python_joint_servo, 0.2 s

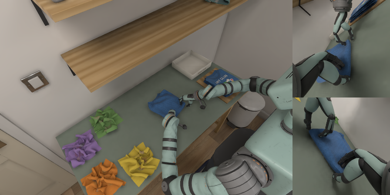R joints 50 38 -55 107 44 -72 67, 514 -49 804, 12 7 -99, 88 46 14, 28, tips 12 19 104, 18 60 106, 3 60 105. L joints 31 32 -29 110 61 -76 22, 489 89 806, 9 -10 -99, -70 70 -14, 28, tips 13 -19 105, 18 -60 106, 3 -60 105. Torso joints 217. Base. Camera 127 509 1720, 52 -35 -78, -63 -78 -7
right.servo_j([0.865, 0.665, -0.953, 1.867, 0.766, -1.264, 1.162])
right.gripper.move(0.028)
right.move_thumb(0.012, 0.019, 0.104)
right.move_index(0.018, 0.060, 0.106)
right.move_middle(0.003, 0.060, 0.105)
left.servo_j([0.540, 0.553, -0.499, 1.921, 1.068, -1.327, 0.388])
left.gripper.move(0.028)
left.move_thumb(0.013, -0.019, 0.105)
left.move_index(0.018, -0.060, 0.106)
left.move_middle(0.003, -0.060, 0.105)
torso.move(0.217)
base.move(0.000, 0.000, 0.000)

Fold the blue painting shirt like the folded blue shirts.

right.servo_j([0.852, 0.657, -0.961, 1.847, 0.739, -1.237, 1.151])
right.move_index(0.018, 0.060, 0.105)
left.servo_j([0.525, 0.546, -0.506, 1.902, 1.047, -1.296, 0.363])
left.move_index(0.018, -0.059, 0.105)
